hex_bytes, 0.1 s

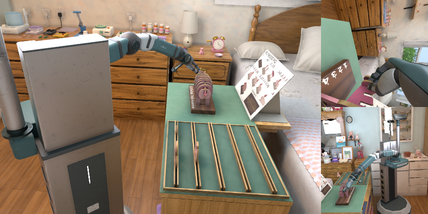R 248 574 1475, 70 71 1, 4 -5 100, 1, tips 16 37 124, 22 53 126, 5 53 125. Base. Camera 706, 2 49 87, 100 -3 0

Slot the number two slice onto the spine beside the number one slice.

800800800800800800FFF7F479982580D84C819800826819800800800
